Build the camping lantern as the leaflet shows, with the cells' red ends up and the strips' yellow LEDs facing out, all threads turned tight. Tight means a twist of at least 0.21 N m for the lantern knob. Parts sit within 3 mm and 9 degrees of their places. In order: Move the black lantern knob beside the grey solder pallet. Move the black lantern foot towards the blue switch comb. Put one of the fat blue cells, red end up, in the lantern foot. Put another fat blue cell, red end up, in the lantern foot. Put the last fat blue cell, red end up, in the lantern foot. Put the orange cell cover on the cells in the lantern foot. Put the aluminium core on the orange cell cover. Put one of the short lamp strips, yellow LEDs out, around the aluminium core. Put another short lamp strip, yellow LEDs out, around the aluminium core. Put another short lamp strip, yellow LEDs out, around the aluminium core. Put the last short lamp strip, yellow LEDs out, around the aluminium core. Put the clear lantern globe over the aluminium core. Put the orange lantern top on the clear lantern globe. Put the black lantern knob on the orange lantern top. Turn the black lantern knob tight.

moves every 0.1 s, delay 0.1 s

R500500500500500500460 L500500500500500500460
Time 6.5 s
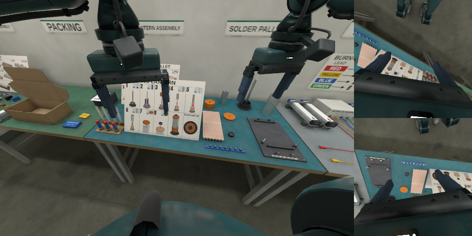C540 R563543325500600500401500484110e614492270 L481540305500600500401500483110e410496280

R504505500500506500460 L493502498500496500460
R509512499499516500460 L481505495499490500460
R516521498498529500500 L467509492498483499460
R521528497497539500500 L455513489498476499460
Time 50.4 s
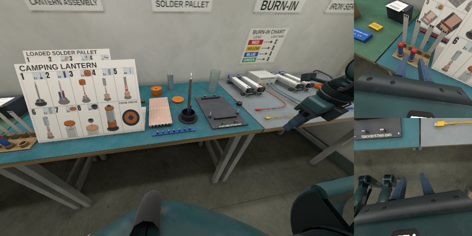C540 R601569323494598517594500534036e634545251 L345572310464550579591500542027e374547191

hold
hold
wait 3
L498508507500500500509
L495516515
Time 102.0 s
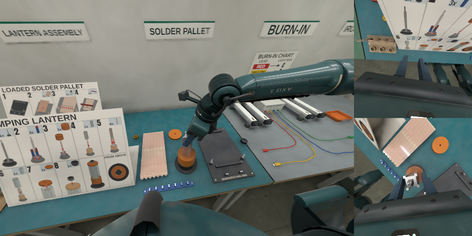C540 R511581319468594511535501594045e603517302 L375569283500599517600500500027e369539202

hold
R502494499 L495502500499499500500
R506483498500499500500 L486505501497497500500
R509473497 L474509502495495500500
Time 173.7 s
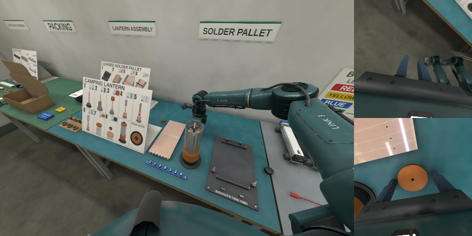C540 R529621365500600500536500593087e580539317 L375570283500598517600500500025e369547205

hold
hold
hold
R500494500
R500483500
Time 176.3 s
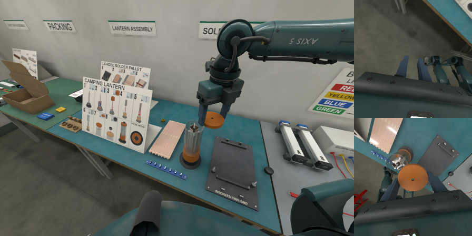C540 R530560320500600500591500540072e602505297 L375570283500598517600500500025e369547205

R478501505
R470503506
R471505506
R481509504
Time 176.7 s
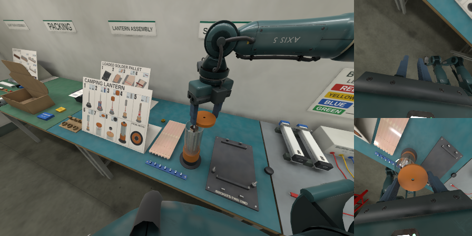C540 R522560322501600500591499540072e595504302 L375570283500598517600500500025e369547205

R492513501
R499513500
R500510500e500501500
R501505500
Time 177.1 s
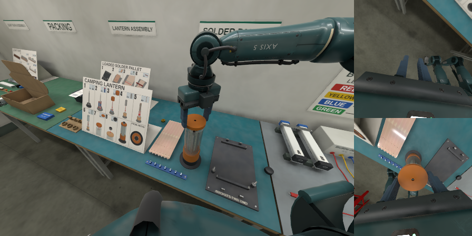C540 R517565323500600500591500541072e590505305 L375570283500598517600500500025e369547205

hold
R500500500
hold
hold
hold
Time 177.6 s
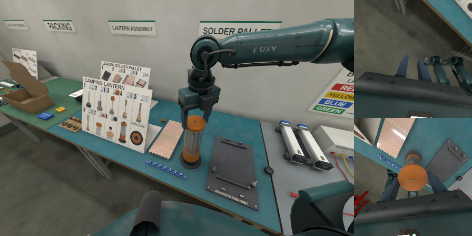C540 R517566323500600500591500541072e590504305 L375569283500598517600500500025e369547205

R500503500
R501505501
R501506501
R500506501
R500507501
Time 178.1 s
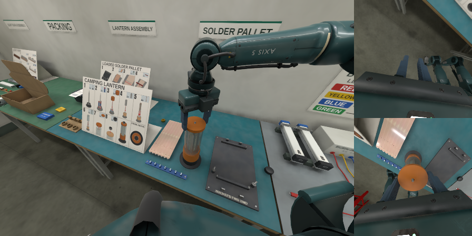C540 R517568323500600500591500541072e590505305 L375569283500598517600500500025e369547205

R500507500
hold
hold
hold
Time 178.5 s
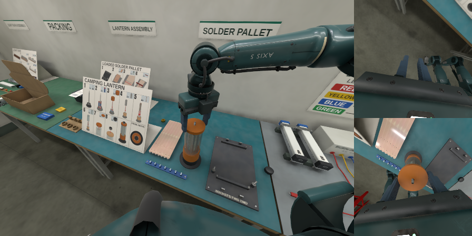C540 R517570323500600500591500541072e590506305 L375569283500598517600500500025e369547205

R500503501500500499518
hold
hold
hold
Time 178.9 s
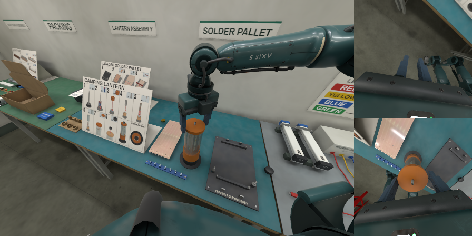C540 R517570323501600500591499541084e590506306 L375569283500598517600500500025e369547205

hold
hold
R500493500
R500482499500500501500
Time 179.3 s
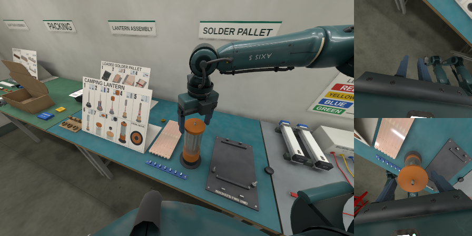C540 R517570323501600500591499541090e590506306 L375569283500598517600500500025e369547205

R503472497500499501500
R509467495500498500500
R522476488500494500500
R539495479500490500500e538506478
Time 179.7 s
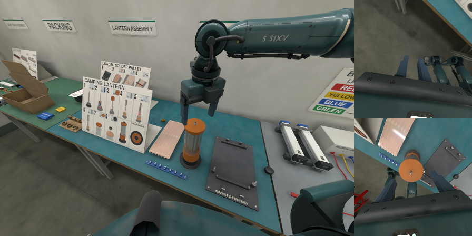C540 R520558322500600501590500543090e592503303 L375569283500598517600500500025e369547205

R551511474499487500500e549516471
R555517473499487500500
R554521475500486500500
R554525480500486499500
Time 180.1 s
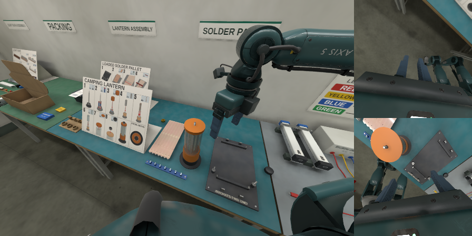C540 R541563311499600500581500558090e611509291 L375570283500598517600500500025e369547205

R553531485500486499500
R551536491500485500500
R549540497500485500500
R547542501500486499500
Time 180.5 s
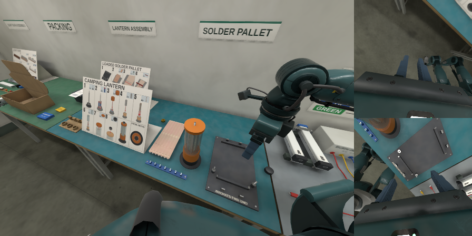C540 R560574306499600500569500573090e628527272 L375569283500598517600500500025e369547205

R545544503500487499500
R545545505500487499500
R545544505500487499500e504519465
R543543505500487500500e502516470
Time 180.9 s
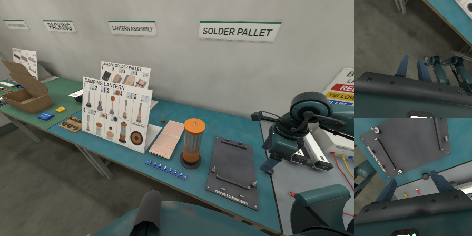C540 R582595307500600500550501586090e634540254 L375569283500598517600500500025e369547205

R537537504501489500500e500512477
R528528503501492499500
R517516502501495499500
R508507501
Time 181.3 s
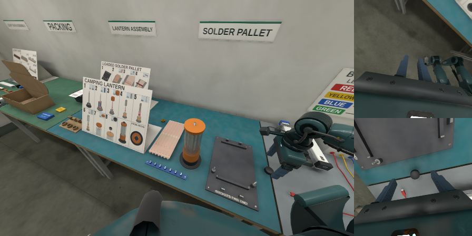C540 R596609308500600500537500593090e634546244 L375570283500598517600500500025e369547205

hold
hold
hold
R501507500500500500460
R503515499
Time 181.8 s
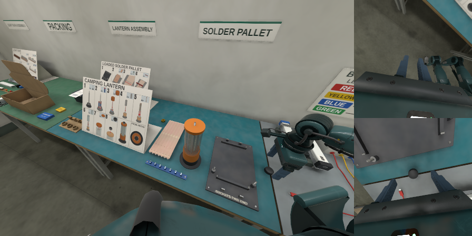C540 R597610308500600500536500593090e634546243 L375570283500598517600500500025e369547205

R503520499e501492503
R501519500e501489507
R500516500
R500511500
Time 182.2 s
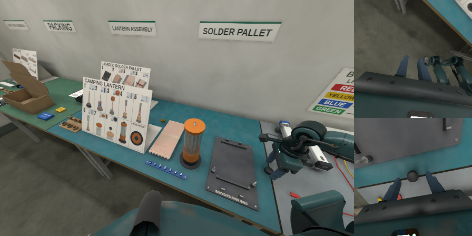C540 R598617308500600500536500593060e634543244 L375570283500598517600500500025e369547205

R500506500
hold
hold
hold
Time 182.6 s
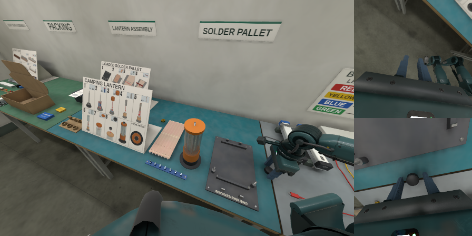C540 R598620308500600500536500593050e634542246 L375570283500598517600500500025e369547205

R500500500500500500474 L500500500500500500540
L500500500500500500540
L500500500500500500540
L500500500500500500540
L500500500500500500540
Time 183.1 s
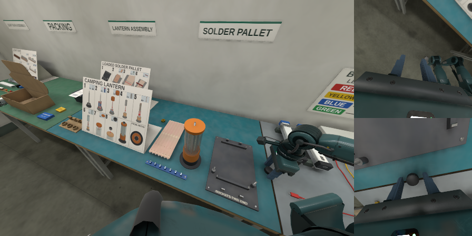C540 R598620308500600500536500593049e634542246 L375570283500598517600500500045e369547205

L500500500500500500540
hold
hold
hold
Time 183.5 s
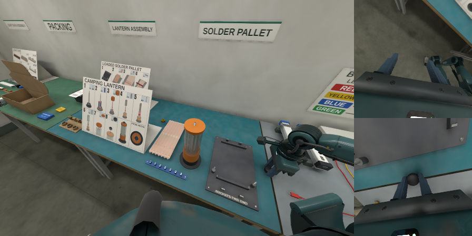C540 R598620308500600500536500593029e634542246 L375570283500598517600500500081e369547205

hold
R500494500 L507502502501502500500
R500483500 L518506505503506500500
R493471502 L533511509504511500500
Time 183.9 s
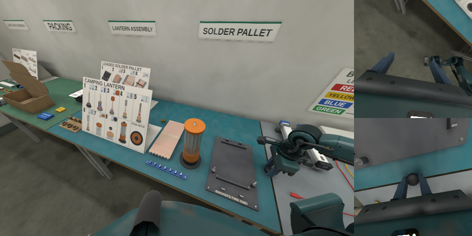C540 R598619308500600500536500593029e634542245 L376570283500598518600500499094e369547205

R480463504 L546515513506515499500
R467461507 L554517515507518499500
R457463509 L557518515507519498500
R452465511 L559518516507519497500
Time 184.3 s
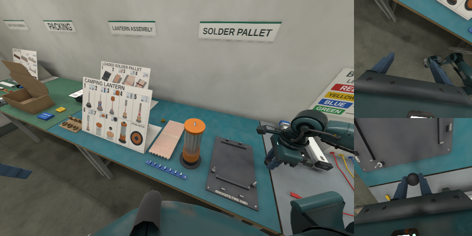C540 R593607309500600500536500593029e634541248 L391575287504597524598500482094e369545206

R450465511 L559518516507519497500
R450465510 L559518515507519497500
R451465510 L559518515507519496500
R451465511e475471548 L559519515507520495500e500481543
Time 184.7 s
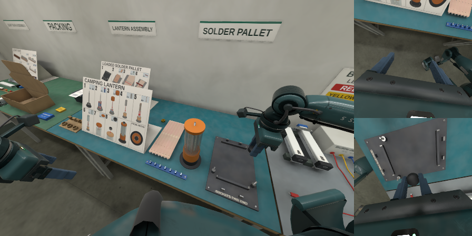C540 R570590314500600500537499593029e630534269 L419584295516594531588501453094e367536216

R450465511 L559518515507520495500
R450464511500499500500 L560518515506520494500
R451465510 L560518515506519494500
R450465510499495501500 L560518515506519494500e518494561
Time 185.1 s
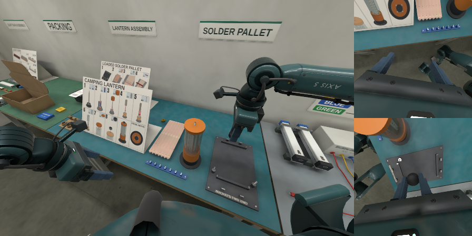C540 R549575319501600500536499593029e618522289 L444591300532589532571500429094e368528237

R450466510500490501500 L559518514505519494500e523498560
R452468511500480501500 L558518514504519493500e528504557
R456472510500467501500 L559518514504520493500
R466480508500460501500 L557516516505519490500
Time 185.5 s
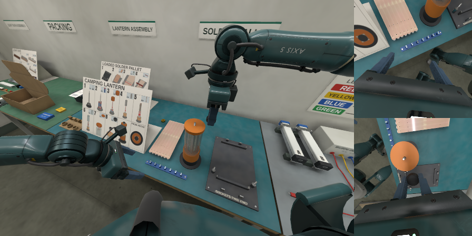C540 R527560323500600500521500598029e600511302 L470600306548584526549500413094e378527263

R478490504501459501500 L554513518506518486500
R488496502501461501500e489501506 L548511519506517482500
R495500501500466501500e495502503 L536505519506513480500e509542509
R498502501500471500500 L525501519505510478500e499561492
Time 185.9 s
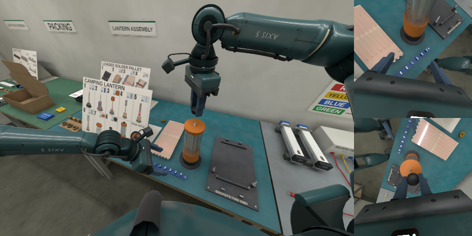C540 R517555325500600500464500593029e590510307 L492606312568571515523499403094e390536279

R500503501500474500500 L518499518505508478500e499570483
R500503500500472500500 L515499517504507478500e506568481
R501504500500463500500 L512498514503506479500
R500505500501455501500 L507496511503504483500
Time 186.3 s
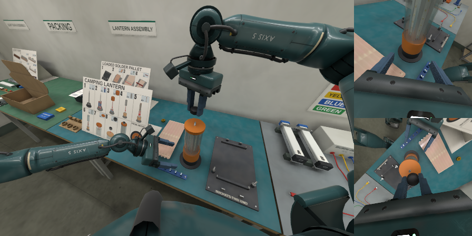C540 R516555326500600500429500570029e589511309 L502605319589546509510499401094e392562274

R500506500501452501500 L503498506502502491500
R501505500500452500500e500509503 L501499502
R500505500500453500500e499506502
R499504500500458500500
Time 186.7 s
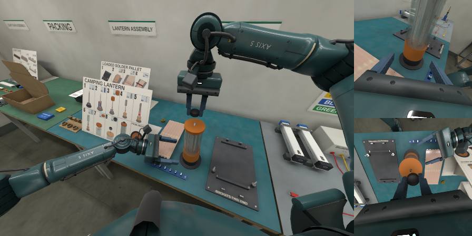C540 R516558326500600500400500509029e589516310 L503604322595531506506500400094e395574270

R500504500500468500500
R500502500500480500500
R500501500500491500500
R500500500500497500500
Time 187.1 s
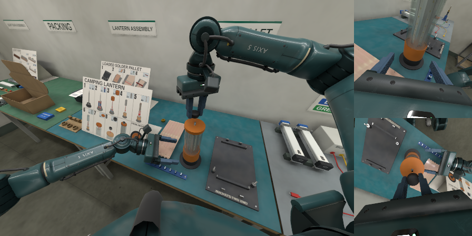C540 R516559326500600500407500462029e589518311 L503604322595531506506500400094e395573270

hold
hold
R502506495 L510504500
R503511491 L519509500
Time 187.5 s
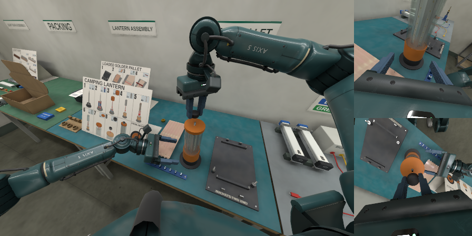C540 R516559326500600500408500460029e589518311 L503604322595531506506500400094e395573270

R503512494 L525510500
R501510498 L525509500
L524505501
L522502502
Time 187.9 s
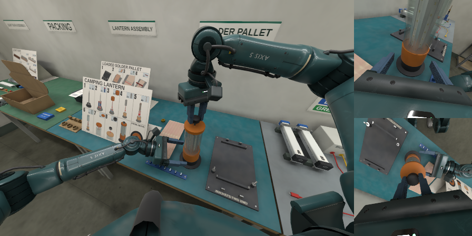C540 R517563324500600500408500460029e591520311 L513608322595531506506500400094e401576274

L520501503
L517500502
L510499501
L503500500
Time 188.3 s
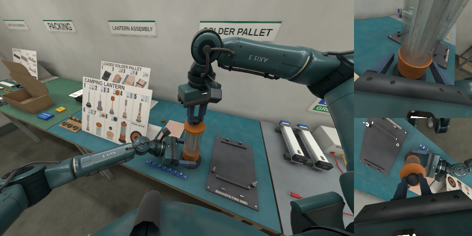C540 R517564323500600500408500460029e591521311 L521608323595531506506500400094e407577278

hold
hold
L500500500500500500468
hold
hold
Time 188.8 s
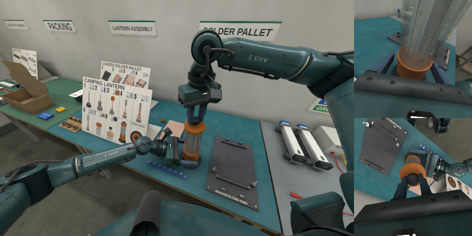C540 R517564323500600499408500460029e591521311 L522608323595531506506500400094e408577279

hold
hold
hold
R500501500
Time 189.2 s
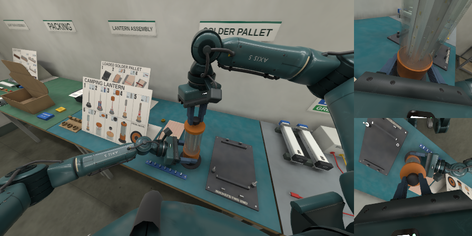C540 R517564323500600499408500460029e591521311 L522608323595531506506500400070e408577279

R500504500
R500506501500504500500 L500500500500500500490
R500505501500524500500
R500503501500545500500e501494498
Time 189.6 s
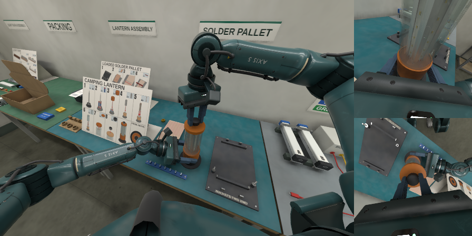C540 R517565323500600499406500466029e591521311 L522608323595531506506500400070e408577279

R500503501500556499500
R500503501500559499500
R500503500499560500500e502493497
R501503500499560500500
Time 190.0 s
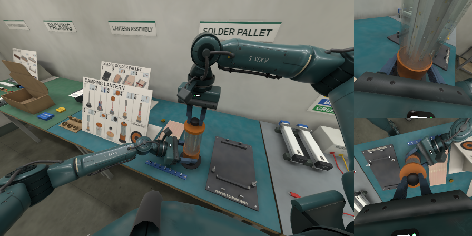C540 R517565323500600500406500534029e591519310 L522608323595531506506500400070e408577279

R501503500499560499500
R500503500499559499500e500491497
R500503500499559499500
R500503500499559499500
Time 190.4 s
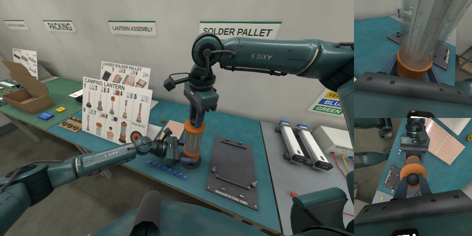C540 R517565323499600500465500593029e592515309 L522608323595531506506500400070e408577279

R500503500499559499500 L500500501
R500503500499559499500e499490497
R500503500499560499500
R500503500499560499500
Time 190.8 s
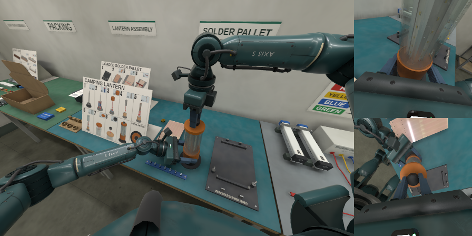C540 R517565323499600501557500582029e591511307 L522608323595531506506500400070e408577279

R500503499499559500500
R499503499499559500500e498489496
R499503499499559500500
R499503499499559500500
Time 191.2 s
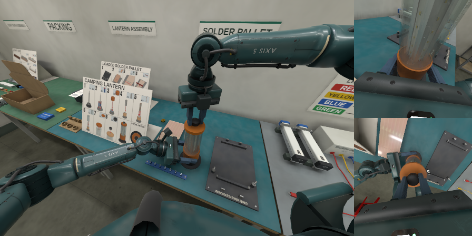C540 R517565323500600501599500510029e591507306 L522608323595531506506500400070e408577279

R499503499499559500500
R499503499498559500500e496488496
R499503500498559500500
R499503500499559500500
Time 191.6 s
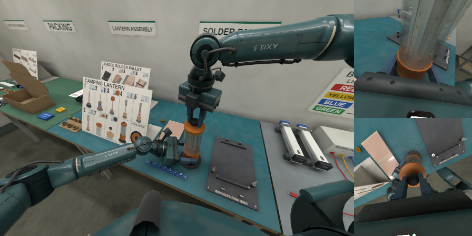C540 R517565323500600501580501439029e590503304 L522608323595531506506500400070e408577279

R499503500499559499500
R499503499499555499500
R499503499499536500500
R499503499499514500500
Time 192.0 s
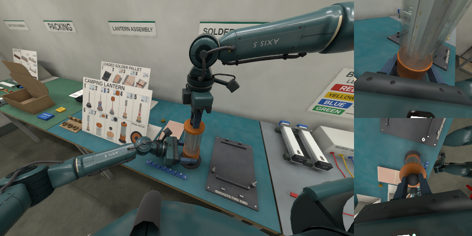C540 R517566324501600501501501400029e588498302 L522608323595531506506500400070e408577279

R499503500
hold
R499503500499500500511
hold
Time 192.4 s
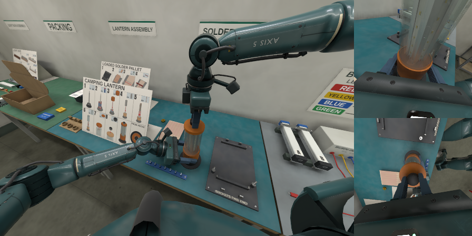C540 R517566324501600501496501400029e588497302 L522608323595531506506500400070e408577279

hold
hold
R500500499500496500500e500498498
R500500500500476500500e501502500
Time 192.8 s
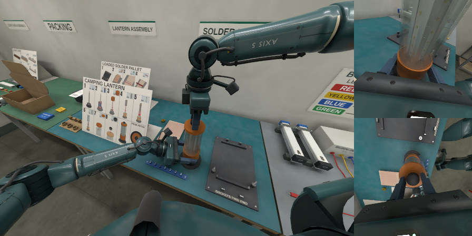C540 R517566323501600500496500400040e588497302 L522608323595531506506500400070e408577279

R500500500500455501500
R501500500500444501500
R501500500501442500500
R500500500501442500500
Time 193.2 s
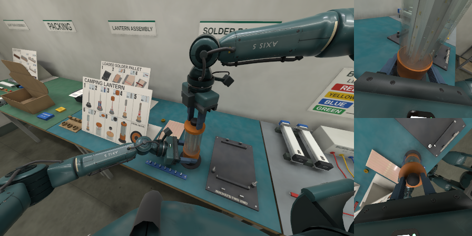C540 R517566323500600500558500418040e589500303 L522608323595531506506500400070e408577279

R500500500501442501500e503510504
R501501500500442501500
R500500500500442501500
R500500501501442500500e501509504
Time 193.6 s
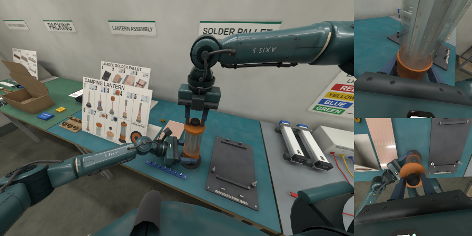C540 R517566323500600500599500490040e590505305 L522608323595531506506500400070e408577279

R500500500501442500500
R500501500500442500500
R500501500500442501500
R501500500500442501500e502508502
